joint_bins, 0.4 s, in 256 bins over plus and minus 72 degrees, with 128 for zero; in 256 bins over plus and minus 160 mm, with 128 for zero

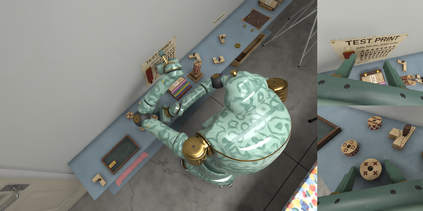R joints 67 -10 -96 80 36 -54 -116, 428 262 18, 39 66 -64, 86 -52 0, 67. L joints 84 23 -52 116 85 -126 -82, 565 68 329, 75 -19 -63, -24 -97 0, 67. Torso joints 280. Base. Camera 29 382 1182, 36 -15 -92, -57 -82 -9

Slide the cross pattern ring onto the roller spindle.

128 128 128 128 128 128 128 97 128 128 128 128 128 128 128 156 128 128 128 128
